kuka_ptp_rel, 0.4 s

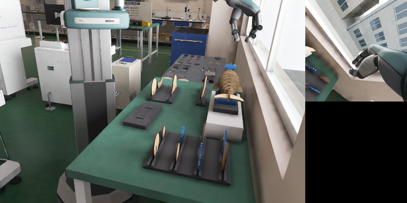R joints -38 62 46 32 -30, 683 488 436, 29 -16 -95, 47 88 0, 17, tips 15 31 124, 21 62 125, 4 63 125. Torso joints 936. Base. Camera 1374 42 541, -89 21 -40, 22 98 3

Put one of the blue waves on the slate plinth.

PTP_REL {A1 -0.02, A2 0.05, A3 -0.31, A4 0.27, A5 0.02}
SET_torso({t1 -20.5})
